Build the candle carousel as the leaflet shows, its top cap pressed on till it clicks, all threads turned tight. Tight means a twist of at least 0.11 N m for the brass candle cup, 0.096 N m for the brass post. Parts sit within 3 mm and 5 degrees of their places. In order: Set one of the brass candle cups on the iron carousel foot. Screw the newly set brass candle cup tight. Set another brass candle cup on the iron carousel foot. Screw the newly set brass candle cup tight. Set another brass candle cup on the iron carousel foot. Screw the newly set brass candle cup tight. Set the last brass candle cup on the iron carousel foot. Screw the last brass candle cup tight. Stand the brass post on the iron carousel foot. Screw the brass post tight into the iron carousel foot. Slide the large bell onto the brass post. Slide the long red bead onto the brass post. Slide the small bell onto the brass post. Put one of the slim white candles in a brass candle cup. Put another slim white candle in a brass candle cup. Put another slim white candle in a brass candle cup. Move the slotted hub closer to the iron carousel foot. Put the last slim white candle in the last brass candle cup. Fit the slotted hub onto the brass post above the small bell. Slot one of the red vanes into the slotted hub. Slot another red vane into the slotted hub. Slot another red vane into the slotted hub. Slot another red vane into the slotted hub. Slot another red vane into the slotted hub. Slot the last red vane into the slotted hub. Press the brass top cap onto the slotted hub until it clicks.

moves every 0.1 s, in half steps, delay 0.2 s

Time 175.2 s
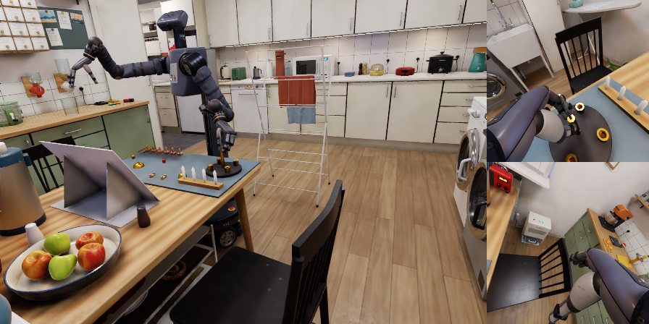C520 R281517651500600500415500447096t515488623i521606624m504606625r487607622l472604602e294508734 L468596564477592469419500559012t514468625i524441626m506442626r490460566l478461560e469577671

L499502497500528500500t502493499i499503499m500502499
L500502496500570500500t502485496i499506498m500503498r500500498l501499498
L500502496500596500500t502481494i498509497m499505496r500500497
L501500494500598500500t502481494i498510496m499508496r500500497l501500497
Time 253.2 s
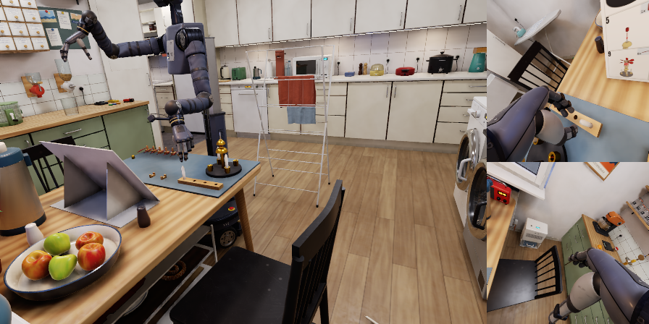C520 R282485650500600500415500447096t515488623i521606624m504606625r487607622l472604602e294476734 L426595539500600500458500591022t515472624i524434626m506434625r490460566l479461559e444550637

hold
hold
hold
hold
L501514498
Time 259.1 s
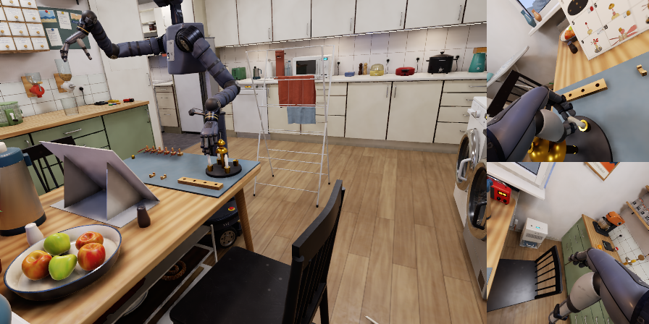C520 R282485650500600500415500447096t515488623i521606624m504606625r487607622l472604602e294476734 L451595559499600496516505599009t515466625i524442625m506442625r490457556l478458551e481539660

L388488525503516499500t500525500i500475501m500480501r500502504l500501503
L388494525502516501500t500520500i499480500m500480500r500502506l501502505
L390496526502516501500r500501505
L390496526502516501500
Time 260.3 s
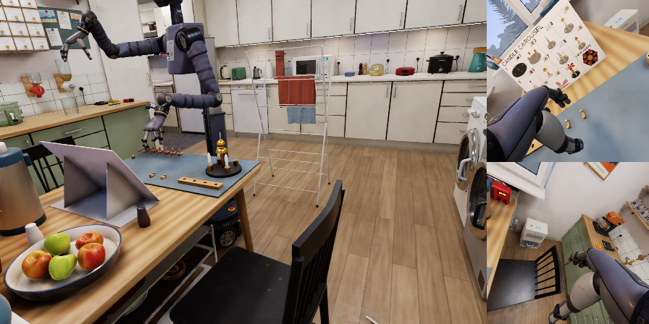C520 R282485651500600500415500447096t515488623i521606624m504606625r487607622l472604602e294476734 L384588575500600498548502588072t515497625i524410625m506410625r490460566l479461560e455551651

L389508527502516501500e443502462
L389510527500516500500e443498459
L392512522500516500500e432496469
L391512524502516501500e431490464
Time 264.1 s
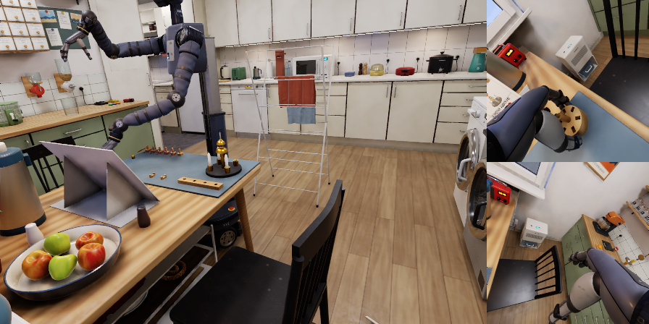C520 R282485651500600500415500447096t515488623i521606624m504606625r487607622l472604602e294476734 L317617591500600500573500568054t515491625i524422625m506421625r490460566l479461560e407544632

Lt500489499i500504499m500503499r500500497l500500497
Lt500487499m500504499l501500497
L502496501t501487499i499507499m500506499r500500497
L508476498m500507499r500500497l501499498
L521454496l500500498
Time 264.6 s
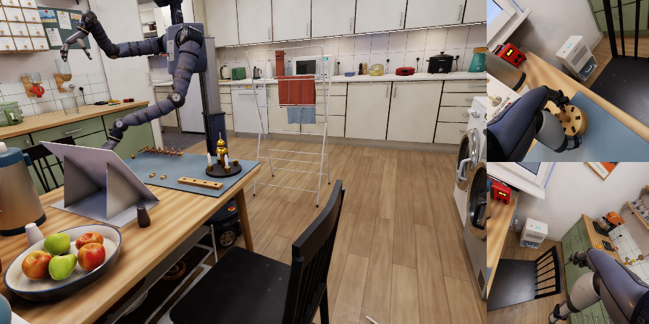C520 R282485651500600500415500447096t515488623i521606624m504606625r487607622l472604602e294476734 L317617591500600500573500568052t515489625i524422625m506422625r490460563l479461557e408544632

L549444490500492500500r500500497l500500498
L578444488500484500500l500500498
L596448484500478500500r499499497l500499498
L600454485500478500500
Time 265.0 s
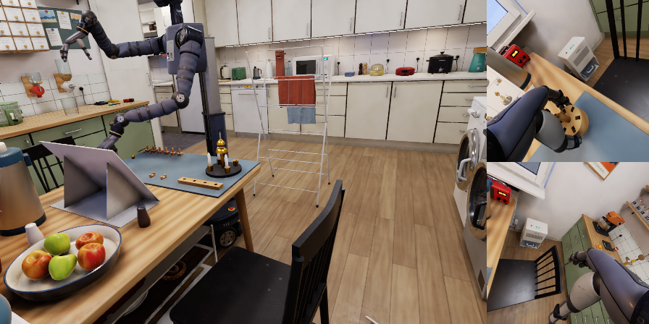C520 R281485651500600500415500447096t515488623i521606624m504606625r487607622l472604602e294476734 L324608590500600500571500571051t515489625i524423625m506423626r491460560l479460554e420547631

L601458483500478500500l500499498e587502500
L599460482501480498500
L599460482501480498500r500499499
L601460483500478500500
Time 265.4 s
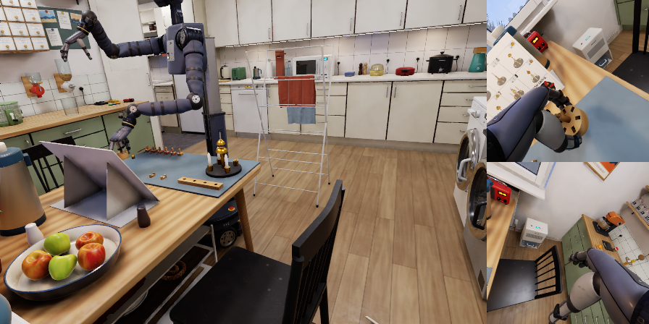C520 R282485651500600500415500447096t515488623i521606624m504606625r487607622l472604602e294476734 L342599587500600500560501580051t515489625i524423625m506423626r490459557l478459552e434549632

L604460482500478500500
L604460482501480498500r500499499l500499499
L604462482501480498500
L601464483500478500500
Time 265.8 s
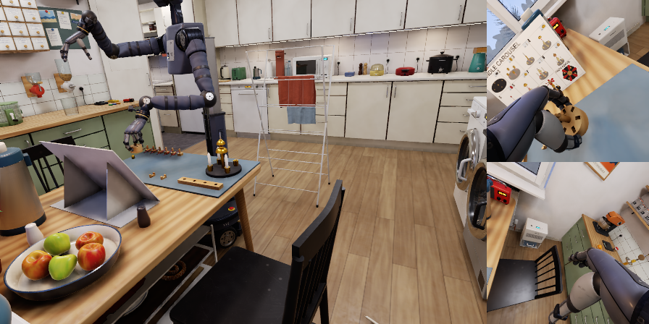C520 R282485651500600500415500447096t515488623i521606624m504606625r487607622l472604602e294476734 L366589582499600500546501589051t515489625i524423625m506423626r490458557l478459551e455546634

L601464483500478500500
L604464482501478498500
L604466482501480498500
L603468484501480498500e566466521
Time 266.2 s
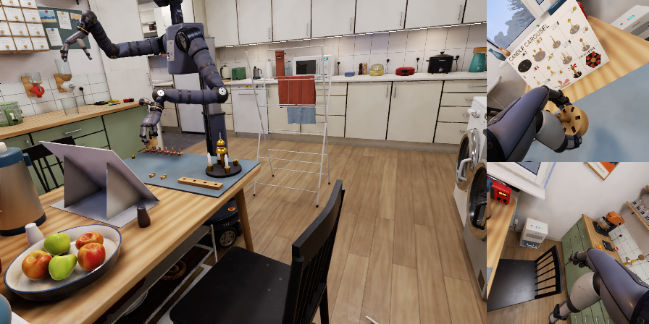C520 R282485650500600500415500447096t515488623i521606624m504606625r487607622l472604602e294476734 L385583579499600500533501594051t515489625i524423625m506423626r490458556l478458551e467543636

L604468482499480497500e563464523
L604468482498480499500e557466529
L603472484500480500500
L605472485500480500500
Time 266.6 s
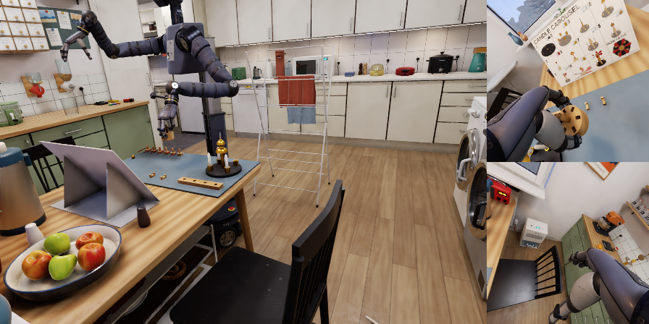C520 R282485651500600500415500447096t515488623i521606624m504606625r487607622l472604602e294476734 L407575575500600500519500598051t515489625i524422625m506423625r490458556l478458551e481536641

L604472482500480500500
L604474482501478498500
L605474483501478498500
L605476483501480498500e531470531
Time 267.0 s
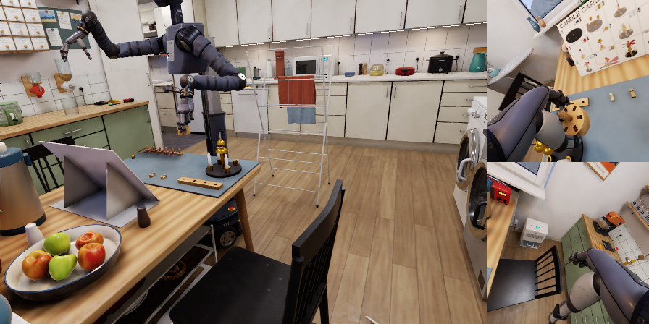C520 R282485651500600500415500447096t515488623i521606624m504606625r487607622l472604602e294476734 L429569571499600500504500600050t515489625i524422625m506425625r490458556l478458551e491529649

L603478484498478499500e526472528
L597480483498478499500
L584490485500482500500
L568502489501486498500
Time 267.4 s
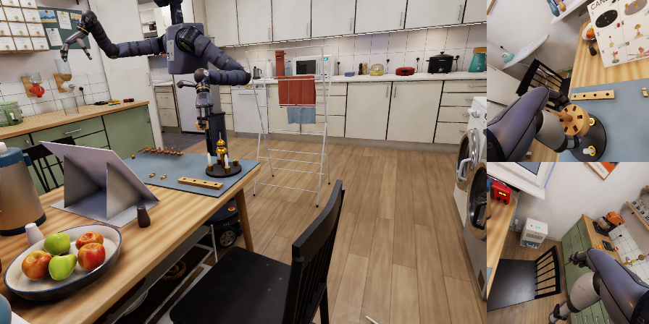C520 R282485650500600500415500447096t515488623i521606624m504606625r487607622l472604602e294476734 L452564567500600500488500599050t515489625i524422625m506425625r490458556l478458551e498523656

L545516493
L524526495
L510520499
L502508501
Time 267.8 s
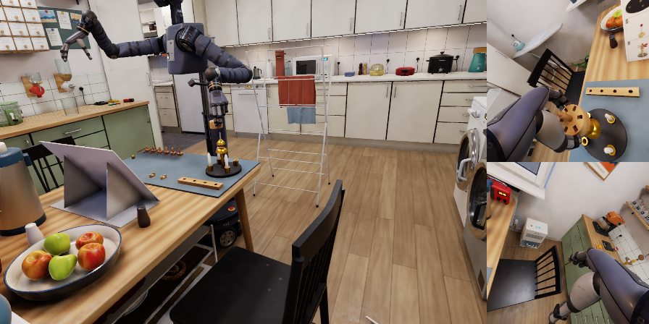C520 R282485651500600500415500447096t515488623i521606624m504606625r487607622l472604602e294476734 L466564564500600500478500598050t515489625i524422625m506425625r490458556l478458551e499521659

hold
hold
hold
hold
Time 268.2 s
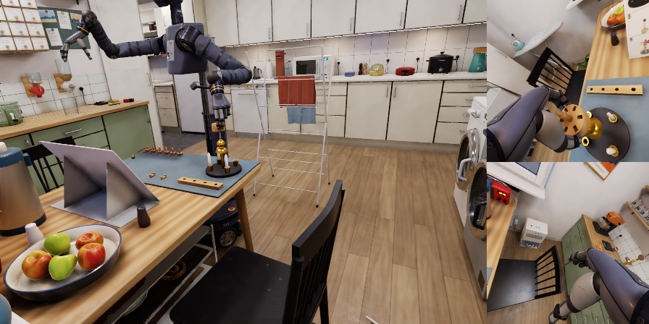C520 R282485651500600500415500447096t515488623i521606624m504606625r487607622l472604602e294476734 L467567564501600500478500598050t515489625i524422625m506425625r490458556l478458551e499522660

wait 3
L504504500499500502500
L507508499498500503500
L507506499
hold
L500506500
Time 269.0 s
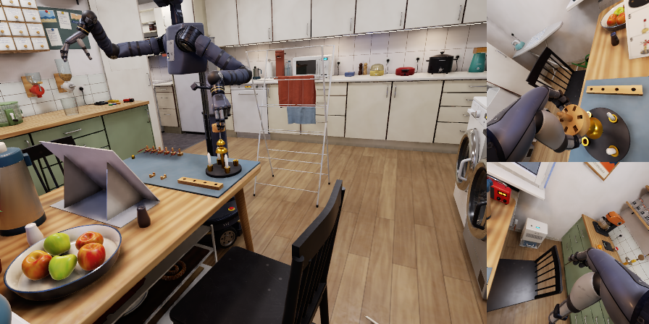C520 R282485650500600500415500447096t515488623i521606624m504606625r487607622l472604602e294476734 L468568563499600500478500598050t515489625i524422625m506425625r490458556l478458551e499522661

L500512500
L500516500
L500516500t500487499r500499500
L500516500
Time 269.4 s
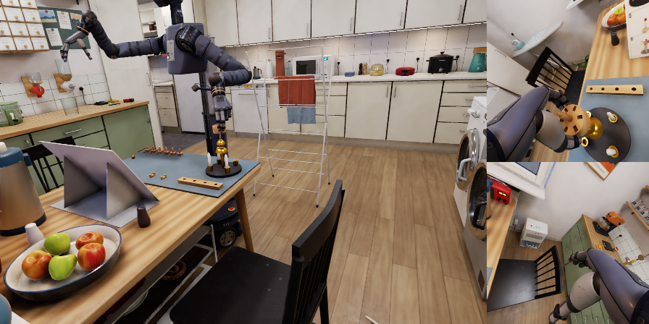C520 R282485651500600500415500447096t515488623i521606624m504606625r487607622l472604602e294476734 L468570563499600499478500598050t515489625i524422625m506425625r490458556l478458551e498522661

L500516500
L499516502
L499514502
L500508500
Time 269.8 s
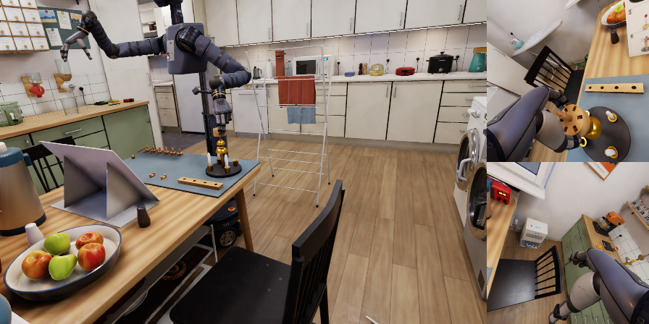C520 R282485650500600500415500447096t515488623i521606624m504606625r487607622l472604602e294476734 L468573563499600499478500598050t515489625i524422625m506425625r490457556l478458551e497524661

hold
hold
L499492502
L500484500
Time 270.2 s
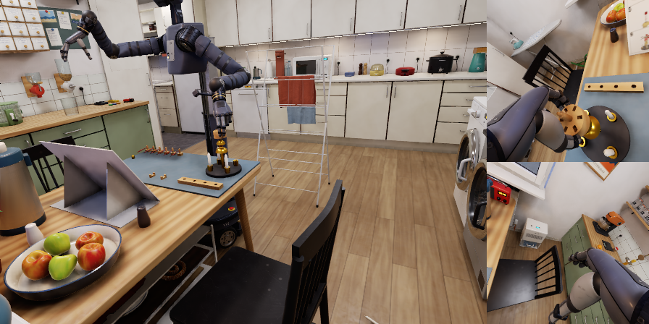C520 R282485651500600500415500447096t515488623i521606624m504606625r487607622l472604602e294476734 L468575563499600499478500598050t514489625i524422625m506424625r490457556l478458551e497525662

L500476500
L499470502
L499466502e512484495
L497466501e513484493
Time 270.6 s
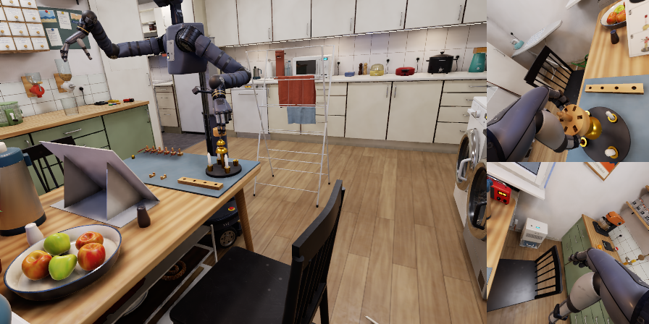C520 R282485650500600500415500447096t515488623i521606624m504606625r487607622l472604602e294476734 L468571563499600499478501598050t514488625i524422625m506424625r490457556l478458551e498523661

L484470505
L468480512
L442508518t502488499i499508499
L422538525
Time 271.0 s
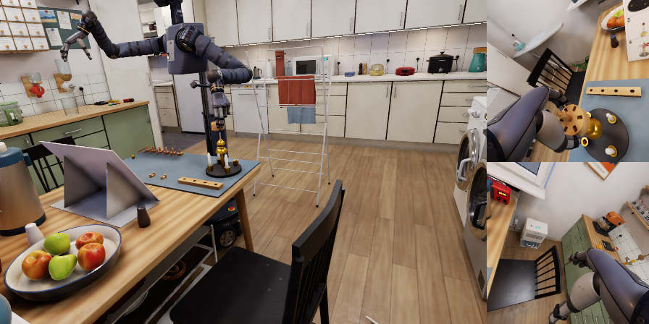C520 R282485651500600500415500447096t515488623i521606624m504606625r487607622l472604602e294476734 L466565564499600499478501598050t514489625i524422625m506424625r490457556l478458551e499521660

L414556528
L416560527
L418564528
L418566528e451542505
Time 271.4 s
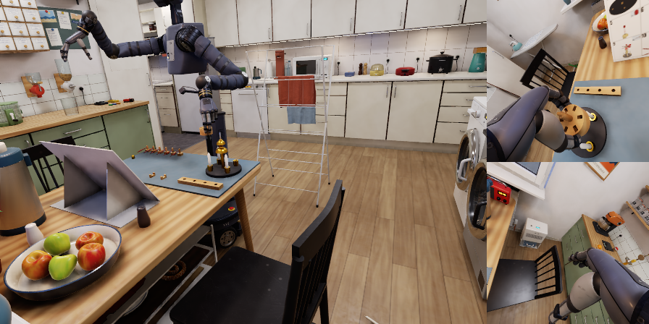C520 R282485651500600500415500447096t515488623i521606624m504606625r487607622l472604602e294476734 L450573570499600499478501598050t515489625i524422625m506425625r490457556l478458551e493528660

L419566526e449540506
L419566526e445540508
L422570525e442540509
L426570525e446534507
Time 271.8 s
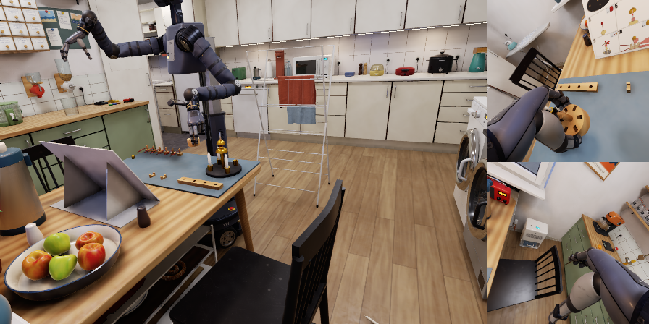C520 R282485651500600500415500447096t515488623i521606624m504606625r487607622l472604602e294476734 L433587575499600499478501598050t515489625i524422625m506425625r490457556l478458551e483538662

L435562523e464520491
L446554518e476512485
L463542514e477512492
L474532511e478512499
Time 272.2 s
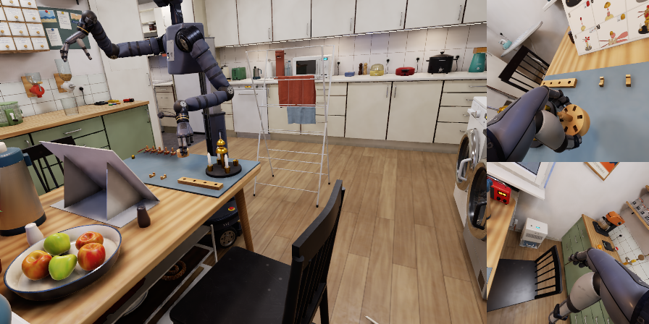C520 R282485651500600500415500447096t515488623i521606624m504606625r487607622l472604602e294476734 L418601581499600499478501598050t515489625i524422625m506425625r490457556l478458551e472545662

L480526507e481508501
L484526505e485506498
L486528504e493502492
L492528502e497502489
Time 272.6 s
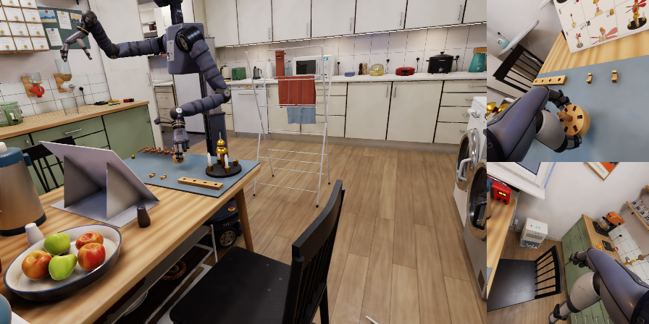C520 R282485651500600500415500447096t515488623i521606624m504606625r487607622l472604602e294476734 L412609583499600499478500598050t515489625i524422625m506425625r490457556l478458551e467547661

L496528503e497502494
L499528502e500500488
L500520500e502498488
L500512500e501500494
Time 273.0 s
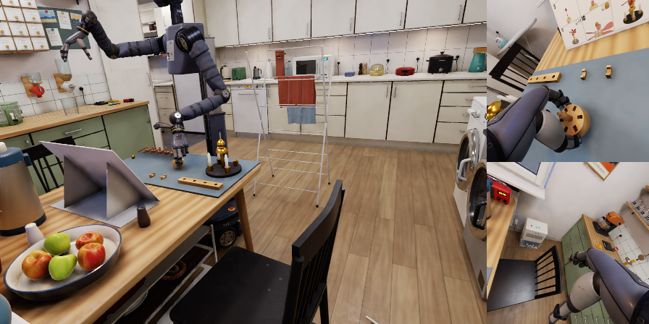C520 R282485650500600500415500447096t515488623i521606624m504606625r487607622l472604602e294476734 L411615583499600499478500598050t515489625i524422625m506425625r490457556l478458551e466548660

L500506500e498500499
L500502500e498500499
hold
hold
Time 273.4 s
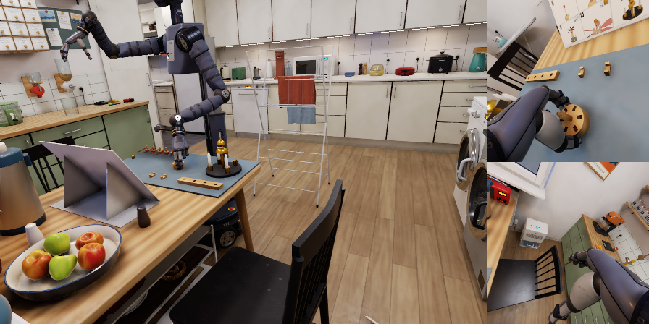C520 R282485651500600500415500447096t515488623i521606624m504606625r487607622l472604602e294476734 L411617583499600499478501598050t515489625i524422625m506425625r490457556l478458551e466547658

Lt500490499i499506499m500503499
Lt500496500i500502500m500501500
Lt500501500i500499500m500499500
Lt500502500i500498500m500498500
Lt500503500i500497500m500497500
Lt500504500i500496500m500496500
Lt500508500i500490500m500487500r500500503l500501501
Lt500505500r500501504l501502505
Lr500502507l500502504
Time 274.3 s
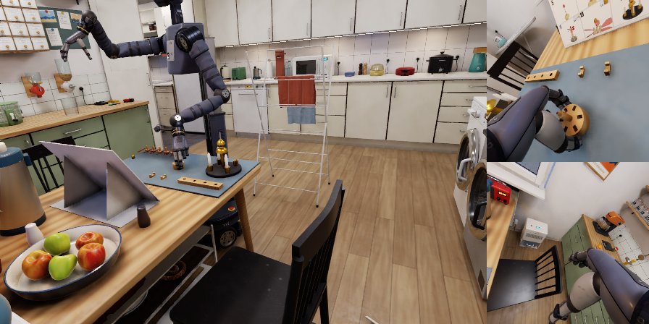C520 R282485651500600500415500447096t515488623i521606624m504606625r487607622l472604602e294476734 L411617583499600499478500598058t515492625i524419625m506421625r490457556l478458551e466547658

Lr500501504l501501506
L500496500r500500503
L500476500500510496500r500500502l501501504
L500448500501520489500t500499500l500500502
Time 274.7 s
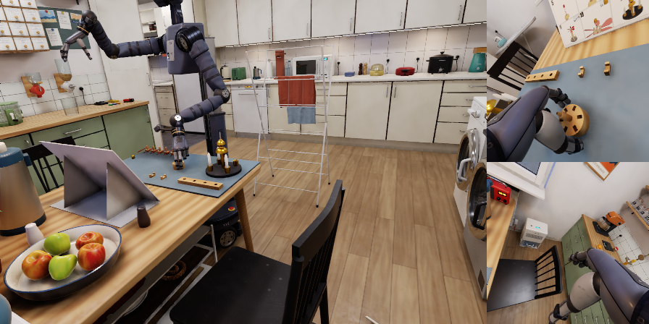C520 R282485651500600500415500447096t515488623i521606624m504606625r487607622l472604602e294476734 L411617583499600499478500598072t515497625i524410625m506410625r490459562l478460556e466547658

L497418501502530485500r500501502l500500501
L495398502503538483500e550468455
L483392506501542482500e544468445
L467396514499542481500r500501501e525476443
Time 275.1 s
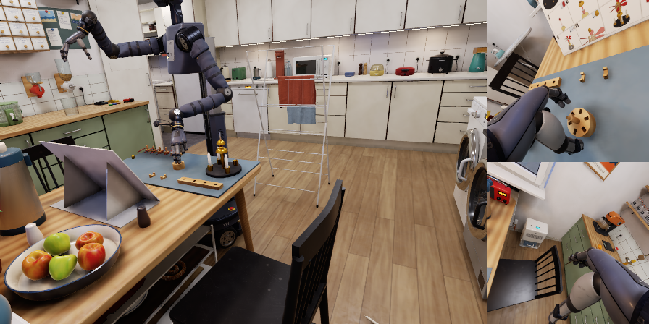C520 R282485651500600500415500447096t515488623i521606624m504606625r487607622l472604602e294476734 L411607583505600499491501600072t515497625i524410625m506410625r490459565l479461559e471545655

L450408520498544478500e501486441
L435420523496546477500e483492436
L423428528496546479500
L415434533495546481500
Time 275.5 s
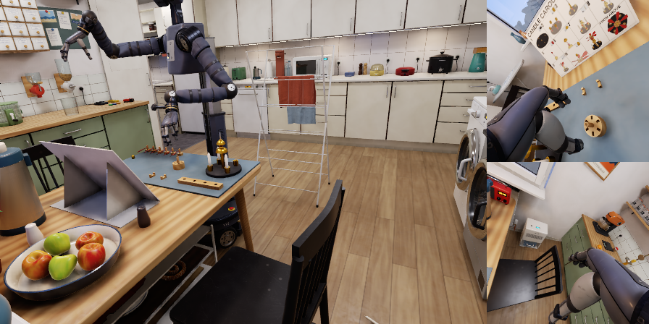C520 R282485650500600500415500447096t515488623i521606624m504606625r487607622l472604602e294476734 L405585586519598494523501597072t515497625i524410625m506410625r490460566l479461559e477540643

L412438536492544482500
L409440536491544483500
L408440538490544485500
L411440537487542486500
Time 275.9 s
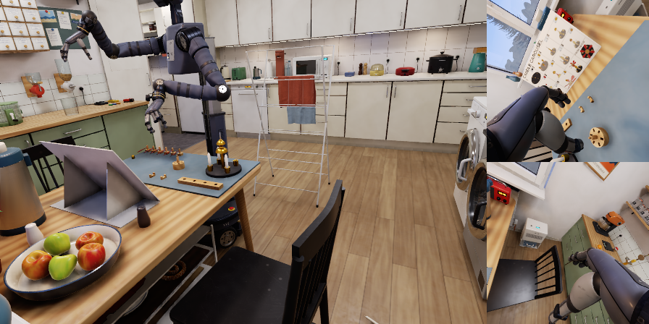C520 R282485651500600500415500447096t515488623i521606624m504606625r487607622l472604602e294476734 L388571592529594481554500584072t515497625i524410625m506410625r490460566l479461559e466541631

L411440537486542488500
L411440537486542488500
L411440537485544490500
L412442538484544491500
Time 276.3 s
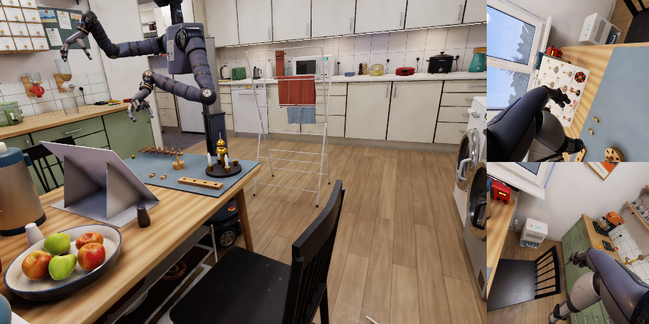C520 R282485651500600500415500447096t515488623i521606624m504606625r487607622l472604602e294476734 L369558600530588462578500563072t515497625i524410625m506410625r490460566l479461559e448543623

L415442538483542493500
L416442536483542493500
L419444535484540496500e425478479
L425448532486538497500
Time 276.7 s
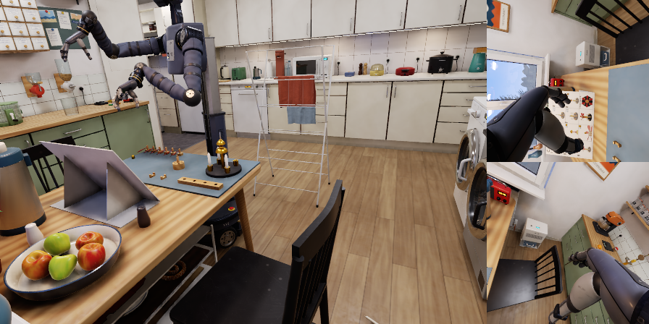C520 R282485651500600500415500447096t515488623i521606624m504606625r487607622l472604602e294476734 L350545607521580444593500535072t515497625i524410625m506410625r490460566l479461559e429542618

L441458524488530498500
L458470518491522500500
L476484510495514502500
hold
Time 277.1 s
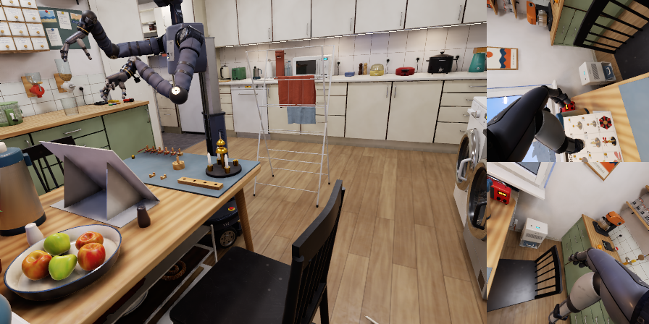C520 R282485651500600500415500447096t515488623i521606624m504606625r487607622l472604602e294476734 L334534613507572431600499509072t515497625i524410625m506410625r490460566l479461559e414537615

L500500500
hold
hold
B500500496
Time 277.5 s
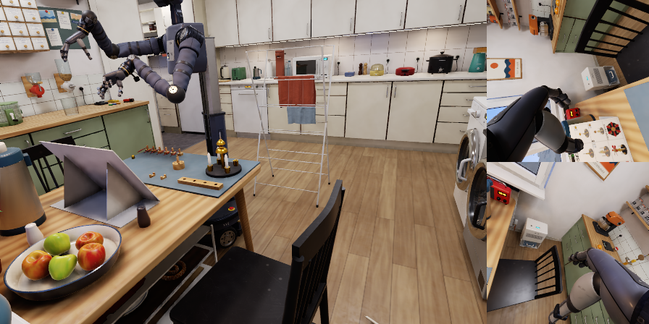C520 R282485651500600500415500447096t515488623i521606624m504606625r487607622l472604602e294476734 L331531615503570429600500503072t515497625i524410625m506410625r490460566l479461559e412536615

B500500486
B500500473
R498500503 B500500462
R496500507 L497498505 B500500452
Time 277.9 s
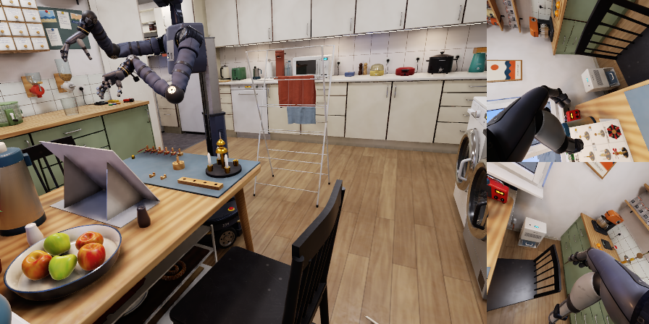C520 R280485654500600500414500449096t515488623i521606624m504606625r487607622l472604602e294476736 L328532617501571429600500501072t515497625i524410625m506410625r490460566l479461559e411536615

B500500443
B500500435
B500500429
L501500503 B501500425
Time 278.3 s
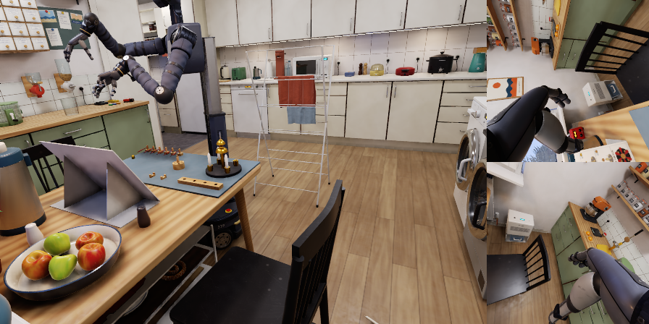C520 R272485676500600500407500462096t515488623i521606624m504606625r487607622l472604602e298476753 L314531632490570430599500486072t515497625i524410625m506410625r490460566l479461559e397536617

R501498503 B501500422
B501500419
R501500503 B501500419
B501500421
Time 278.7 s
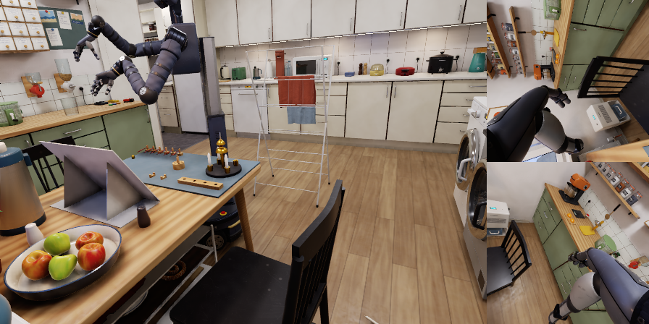C520 R266485710500600500401500484096t515488623i521606624m504606625r487607622l472604602e308476778 L297531658475570434593500464072t515497625i524410625m506410625r490460566l479461559e375536624

B501500425
B501500430
B501500437
B501500444
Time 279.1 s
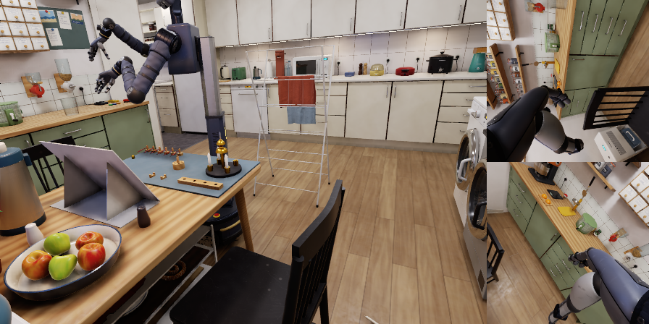C520 R268485745500600500400500507096t515488623i521606624m504606625r487607622l472604602e325476802 L286531687460570441583500444072t515497625i524410625m506410625r490460566l479461559e354536637

R499500497 L499500497 B501501454
R500500496 L500500496 B501501464
B501501475
R500498496 B501501487
